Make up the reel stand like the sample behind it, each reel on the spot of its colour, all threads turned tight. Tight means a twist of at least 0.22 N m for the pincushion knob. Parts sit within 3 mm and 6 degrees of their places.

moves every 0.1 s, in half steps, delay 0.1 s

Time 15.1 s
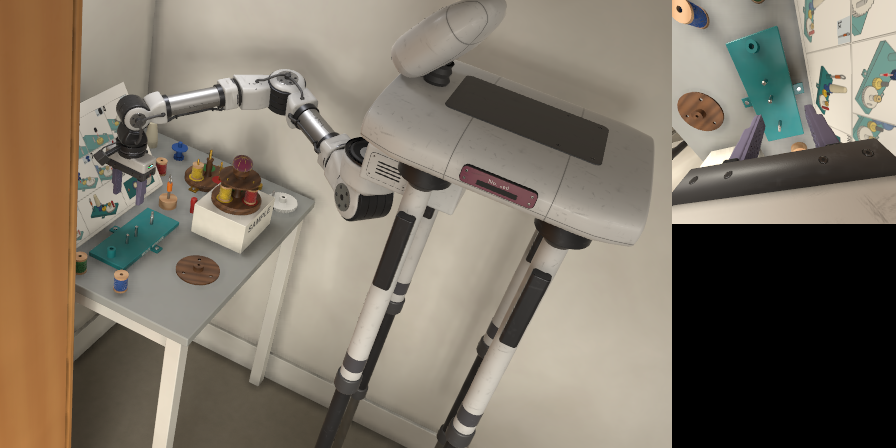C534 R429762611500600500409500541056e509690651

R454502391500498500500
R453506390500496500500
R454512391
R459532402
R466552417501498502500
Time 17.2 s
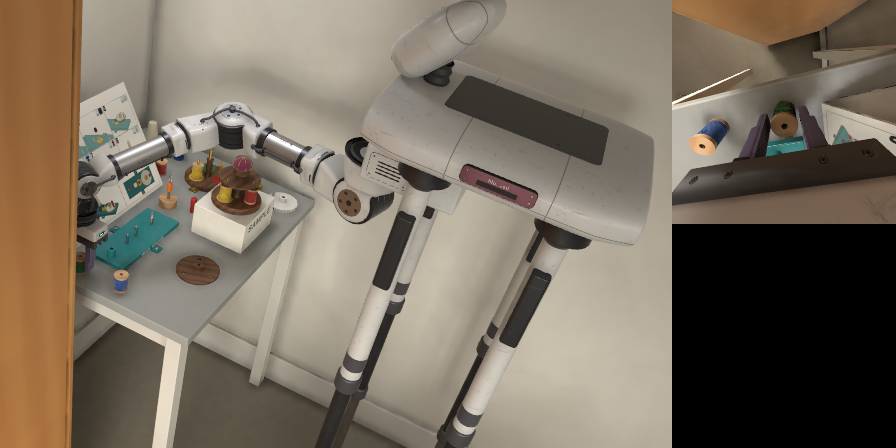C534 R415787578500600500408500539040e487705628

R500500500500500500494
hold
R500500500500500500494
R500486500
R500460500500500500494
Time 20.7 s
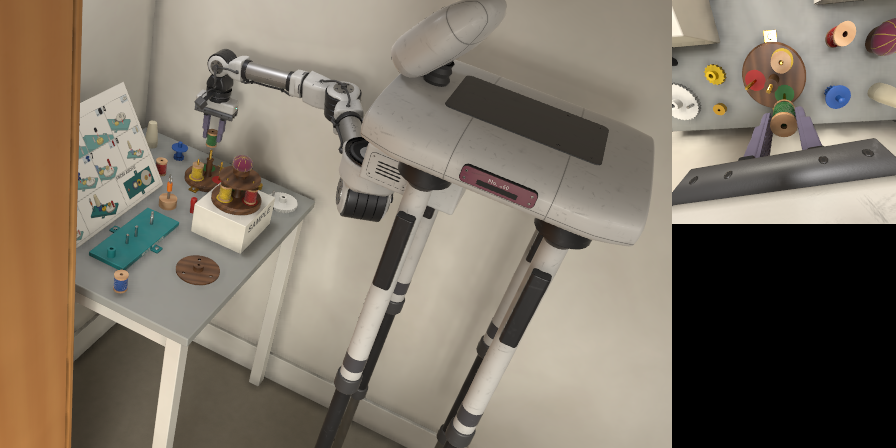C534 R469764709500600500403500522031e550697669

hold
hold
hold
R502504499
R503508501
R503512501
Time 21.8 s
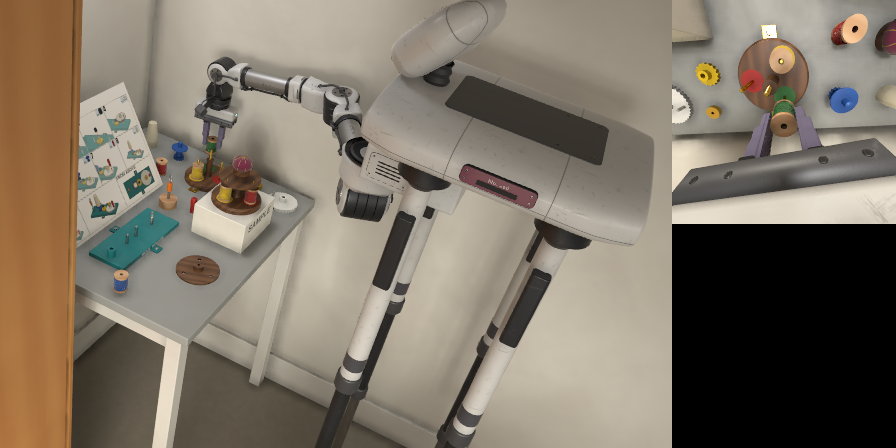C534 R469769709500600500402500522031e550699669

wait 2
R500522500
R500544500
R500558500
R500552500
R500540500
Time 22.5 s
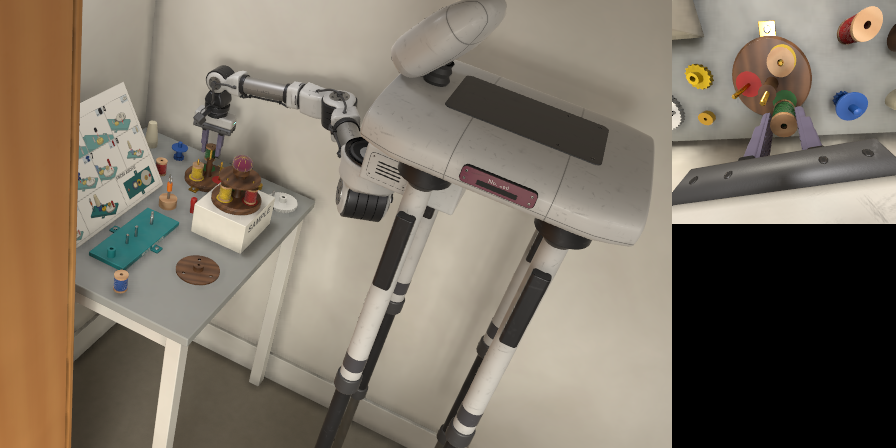C534 R469778709500600500402500522031e549704669

R500530500500500500515
R500518500
hold
R500502500
hold
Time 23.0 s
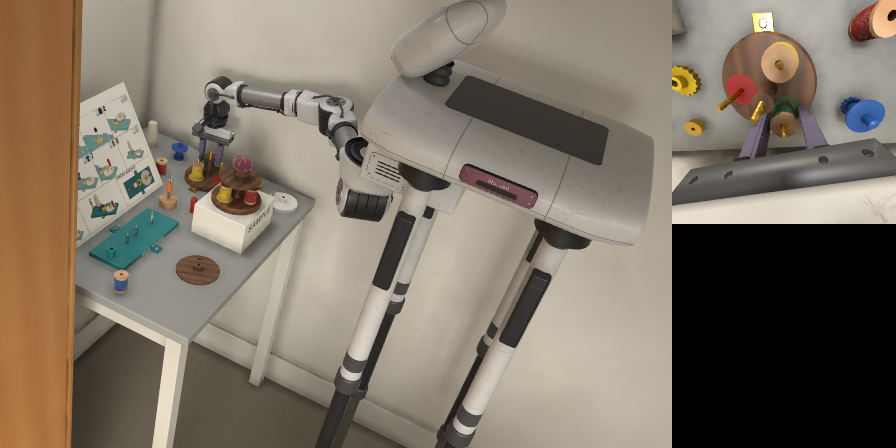C534 R469783709500600500402500522046e548707669

hold
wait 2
R499478498
R494452499500500500510
R484424494
R468414488
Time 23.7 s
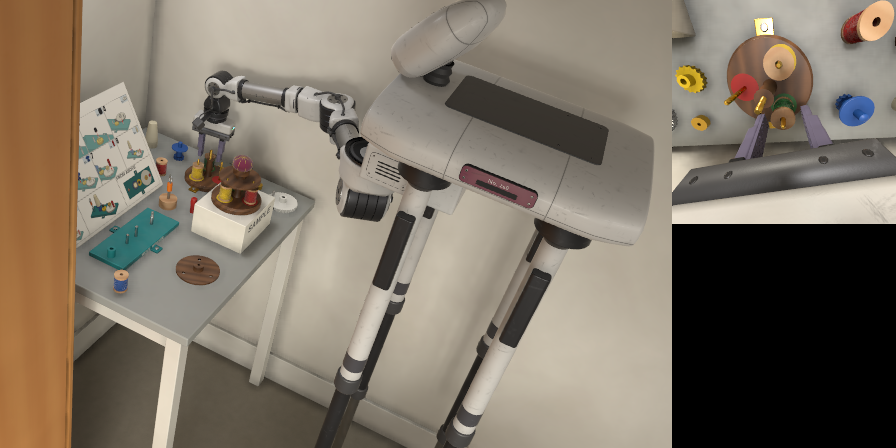C534 R469777709500600500402500522046e549704669

R444424477
R428444471
R430470470
R440488475
R438504476
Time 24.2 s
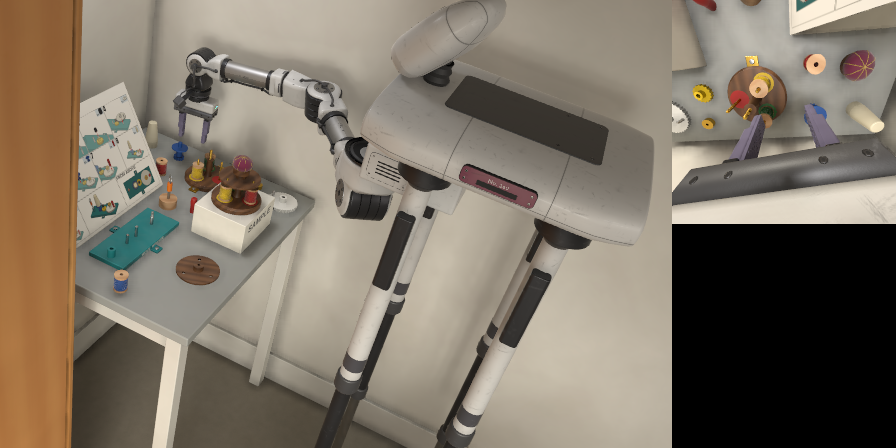C534 R454762703500600500402500522056e538697666

R428516471
R427538469
R437556474503500501500
R461558485
R484546494
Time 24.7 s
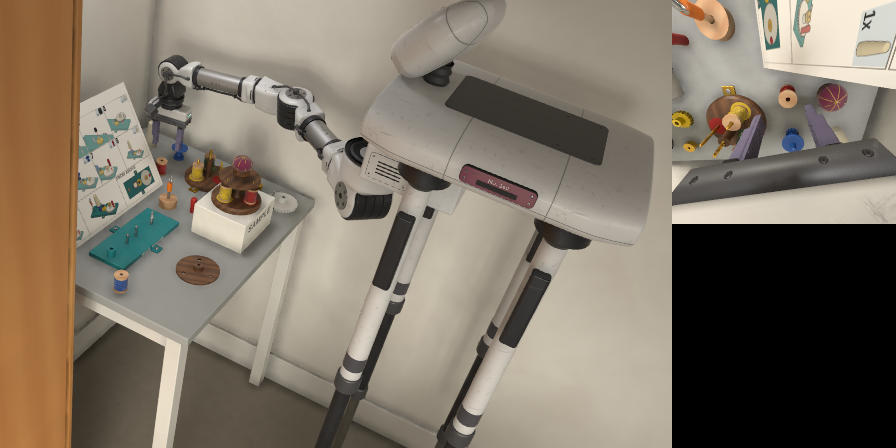C534 R437772695500600500402500522056e519704659

R497526499
hold
hold
hold
hold
R500526500500500500494
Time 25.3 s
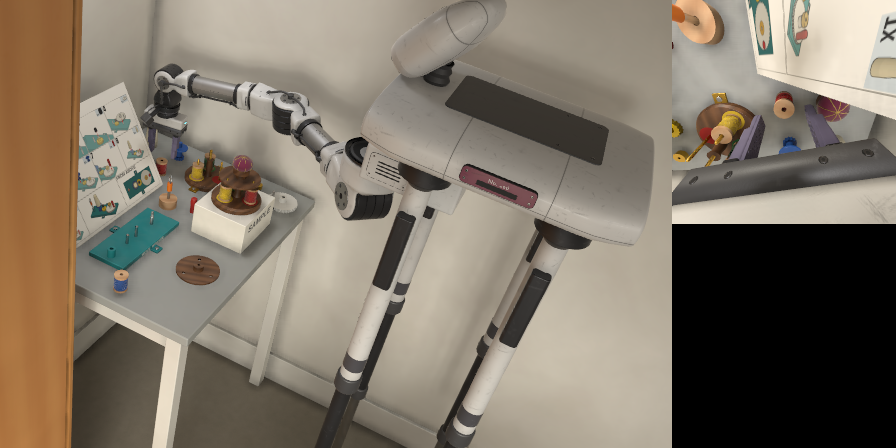C534 R437775695500600500402500522056e519706658

R501550502
R502562499
R500550500
R500530500500500500494
R501510502500500500494
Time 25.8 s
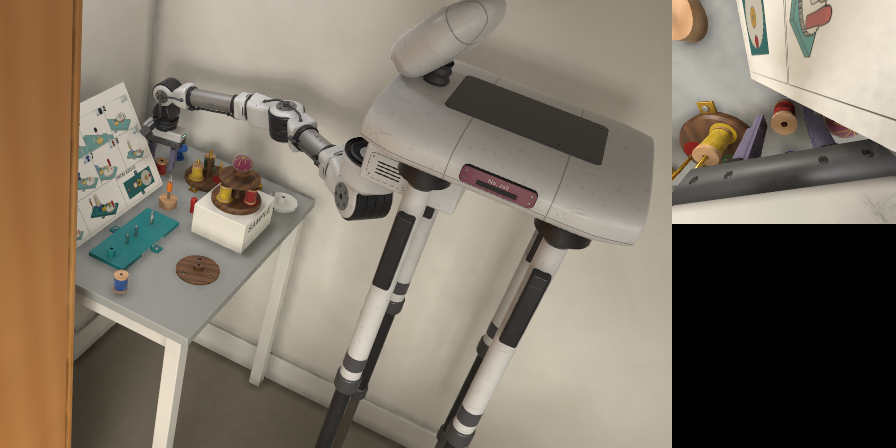C534 R437786695500600500402500522046e518711657

R500500500500500500494
R500498500500500500494
R500498500500500500494
R500500500500500500494
R500500500500500500494
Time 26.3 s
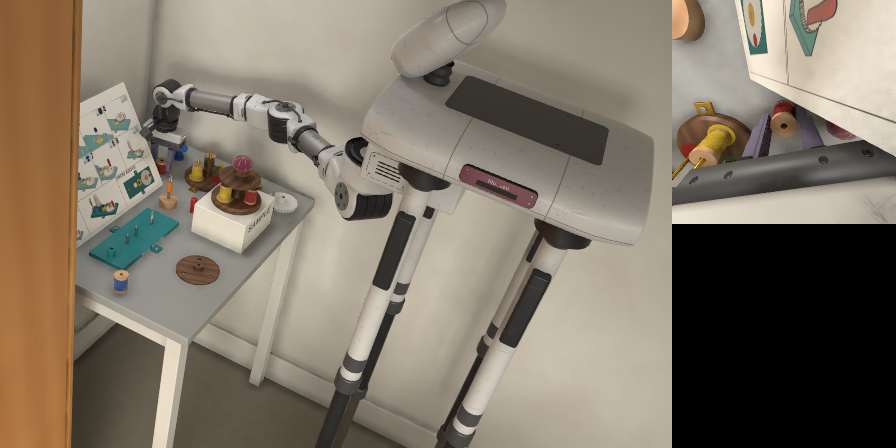C534 R437787696500600500402500522032e517712657

R500500500500500500494
R500486500
R500460500
R503434501500504500494
R506418501500512500500
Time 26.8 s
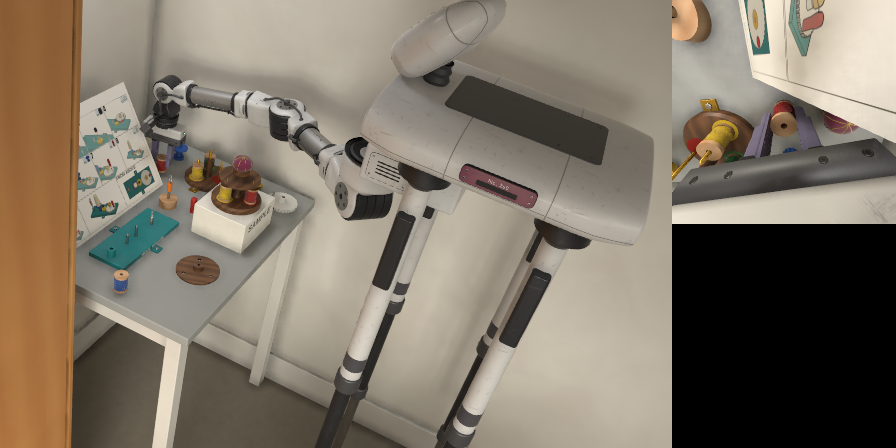C534 R437782696500600500402500522031e518710658

R512416499500522500500
R522420500500530500500
R539432501500538500500
R550444500500540500500
R562458500500540500500
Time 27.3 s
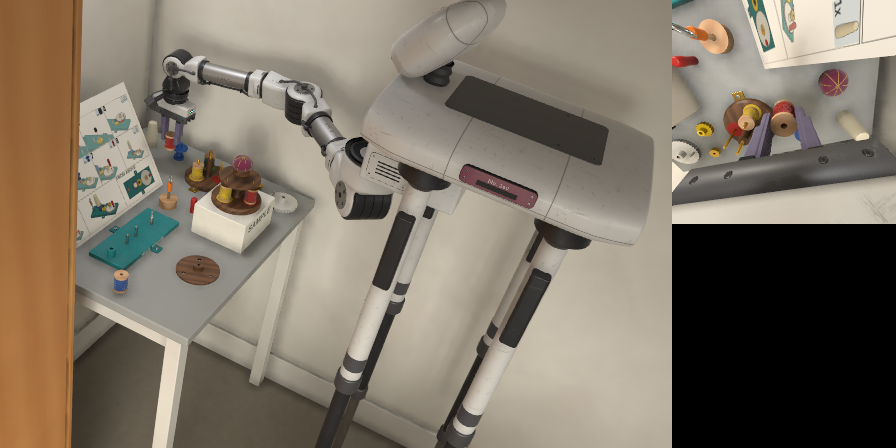C534 R443763696500600501411500545031e526698661

R569472500497540499500
R575484501497542499500
R578492501499542498500
R578498501500540500500
R577502500500540500500
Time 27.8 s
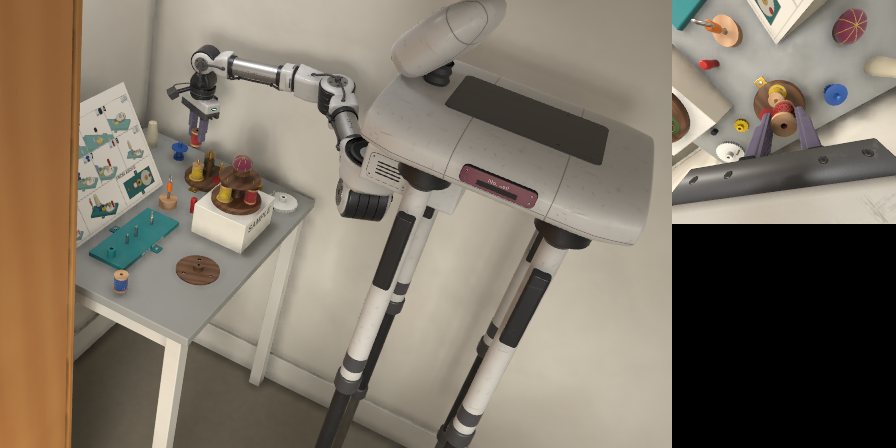C534 R461757696500600500432500573031e545691667

R575508501500540500500
R572518500499540498500
R560532501499534498500
R536540500500524500500
R516534499500512500500
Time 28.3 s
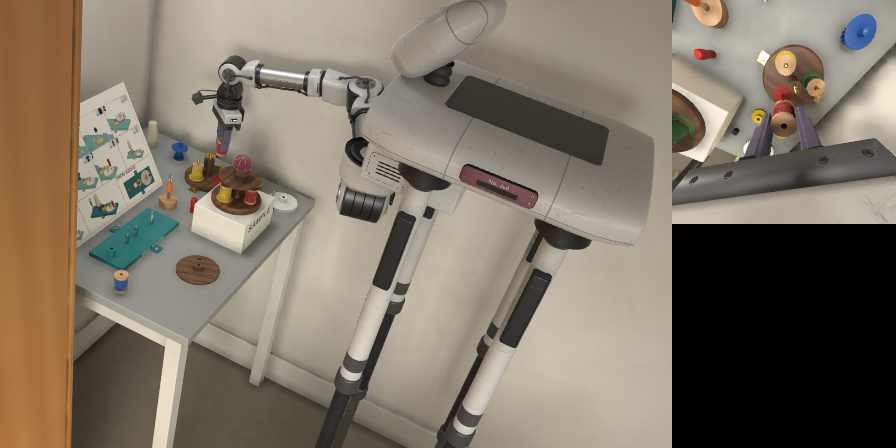C534 R479763696500600500460500592031e564690669

R504518499
hold
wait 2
R500502500
R499506498
R499510498
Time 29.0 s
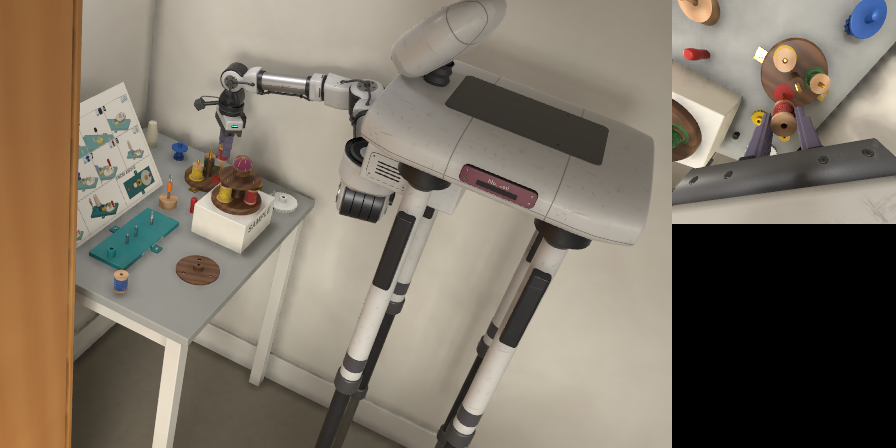C534 R480765696500600500462500592031e565691669

R499512498
R500514500
R500516500
R500512500
hold
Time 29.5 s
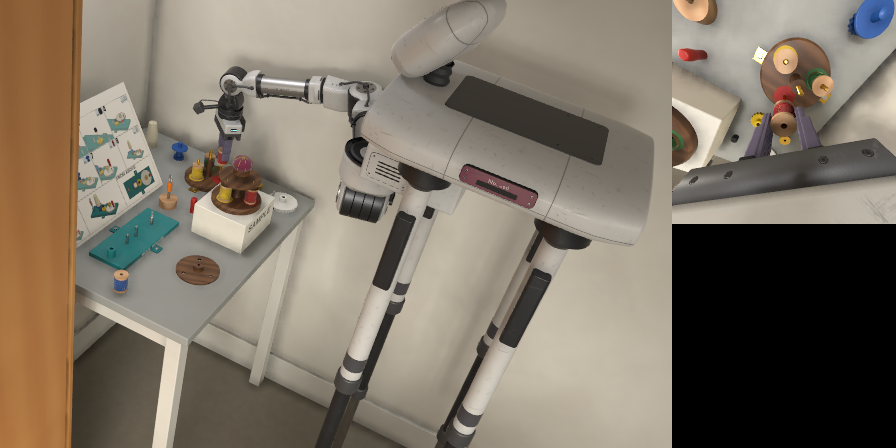C534 R479768695500600500462500592031e564693669

hold
hold
R501522502
R501544502
R500556500
R499552498
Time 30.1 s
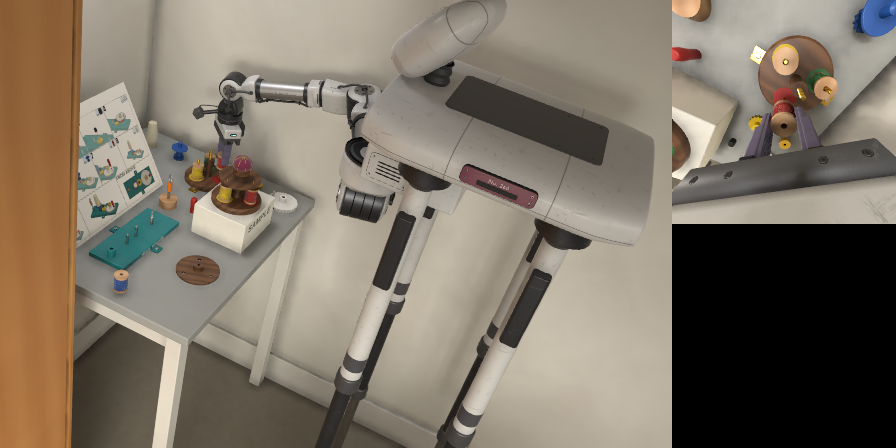C534 R480773696500600500462500592031e564695669

R500542500
R500530500500500500515
R500516500
R500508500
R500504500
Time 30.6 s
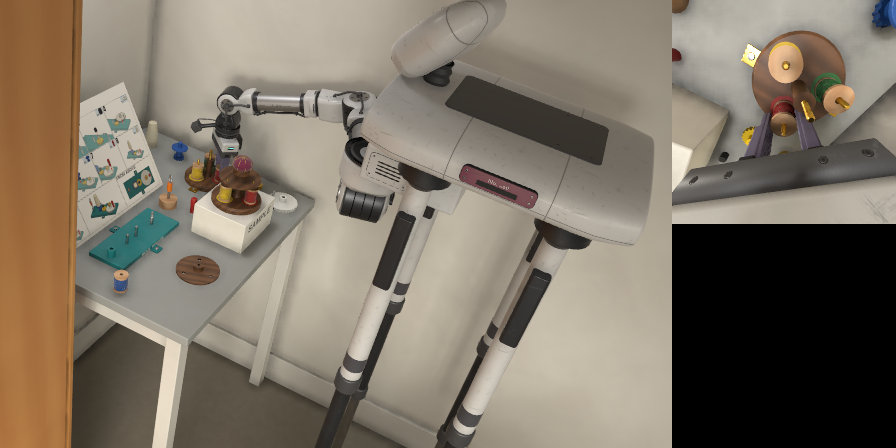C534 R479782696500600500462500592033e563700670

hold
hold
hold
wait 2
R499474498
R498448494500500500505
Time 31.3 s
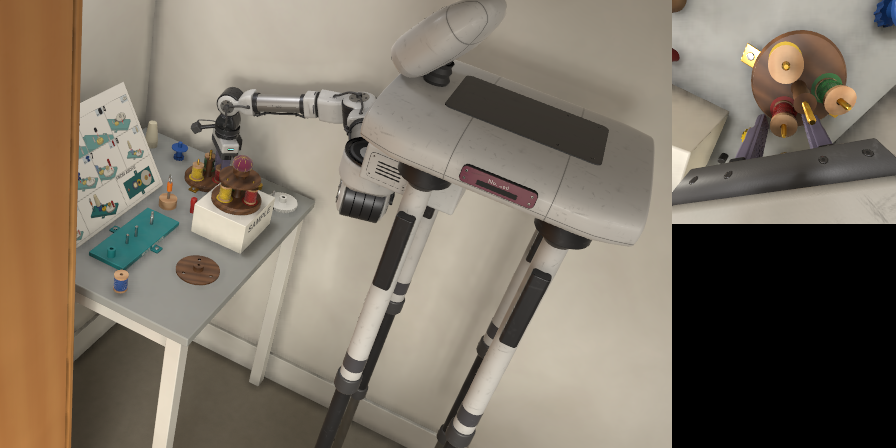C534 R479783696500600500462500592046e563701670

R493422478500502500500
R486414457500506500500
R476424432500508500500
R470446412500510500500
R464474399500510500500
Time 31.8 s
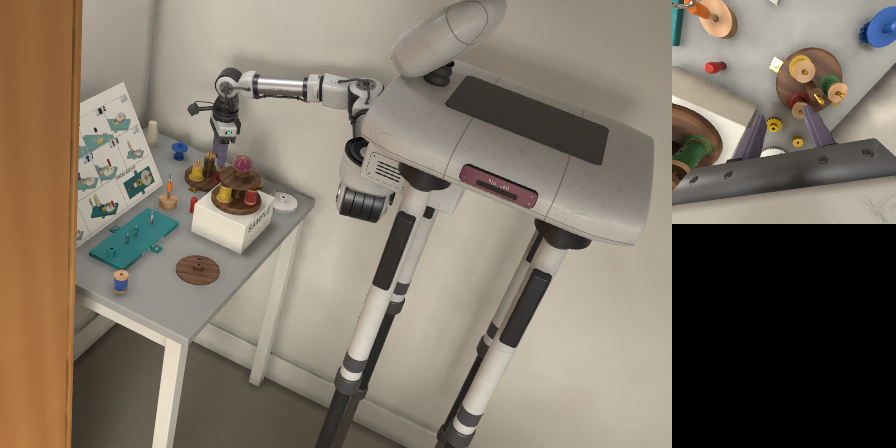C534 R475764683500600500466500594051e563688669

R462490393500510500500
R467498390499510498500
R472500389497510499500
R481500388498510501500
R490500387500510500500
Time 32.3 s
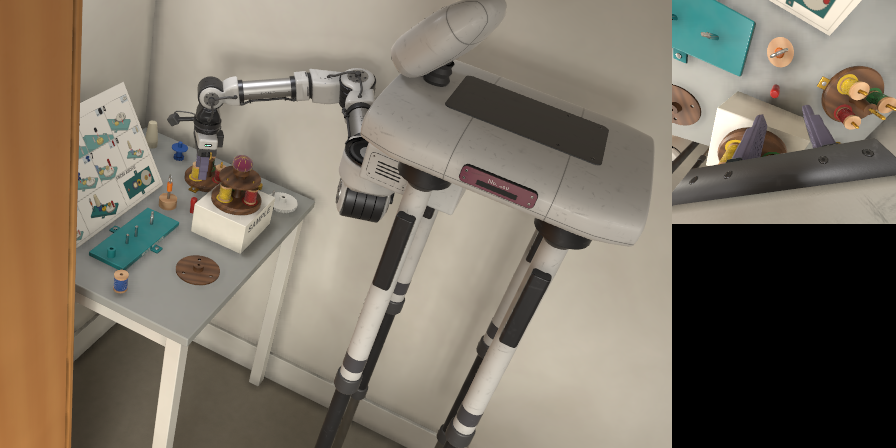C534 R468762655500600500475500597051e555684667

R499498386500510500500
R506500386500510500500
R517500388500510500500
R525500390500510500500
R532500392498510501500
